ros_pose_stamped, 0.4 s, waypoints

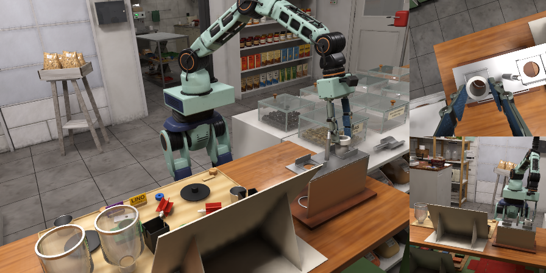R 701 146 215, 26 -1 -96, -2 -100 0, 47. Base. Camera 1284 -668 647, -80 44 -41, 51 86 -8
pose: {position: {x: 0.7011, y: 0.1459, z: 0.2152}, orientation: {x: 0.991, y: -0.009, z: 0.132, w: 0.001}}
gripper: {position: 0.0474}
base: {forward: 0.0000, left: 0.0000, turn_left: 0.000}

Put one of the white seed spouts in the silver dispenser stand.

pose: {position: {x: 0.7066, y: 0.1469, z: 0.2105}, orientation: {x: 0.996, y: -0.007, z: 0.092, w: 0.000}}
gripper: {position: 0.0380}
